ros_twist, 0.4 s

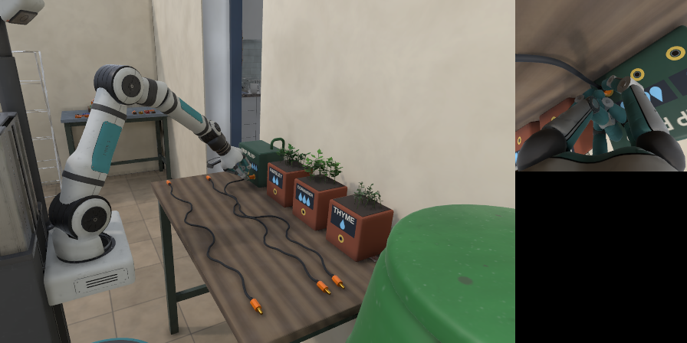R 666 252 851, 61 0 -79, 79 0 61, 21, tips 0 31 91, 14 -4 147, -7 -14 108, 2 -9 125, -14 -5 146. Base. Camera 95 -908 1338, 45 83 -34, 88 -47 2

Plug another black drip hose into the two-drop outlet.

twist: {linear: {x: -0.033, y: 0.011, z: 0.052}, angular: {x: 0.00, y: 0.01, z: 0.02}}
gripper: {position: 0.030}
thumb: {thumb_x: 0.000, thumb_y: 0.000, thumb_z: 0.000}
index: {index_x: 0.000, index_y: 0.000, index_z: 0.000}
middle: {middle_x: 0.000, middle_y: 0.000, middle_z: 0.000}
ring: {ring_x: 0.000, ring_y: 0.000, ring_z: 0.000}
little: {little_x: 0.000, little_y: 0.000, little_z: 0.000}
cmd_vel: {linear: {x: 0.000, y: 0.000}, angular: {z: 0.000}}
